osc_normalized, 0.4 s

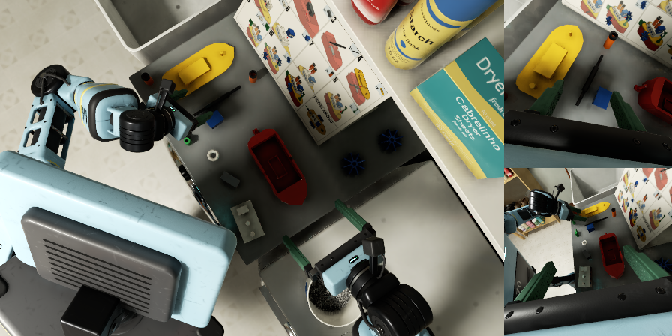R 459 -144 317, 5 80 -60, 97 -18 -16, 110. L 463 235 93, 64 1 -77, 9 -99 6, 76. Base. Camera 405 -33 1069, 5 6 -100, 73 -69 0

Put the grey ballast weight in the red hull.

[0.000, 0.000, 0.000, 0.000, 0.000, 0.000, -1.00, -0.168, -0.479, 0.012, 0.024, 0.035, 0.089, -0.38, 0.000, 0.000, 0.000]
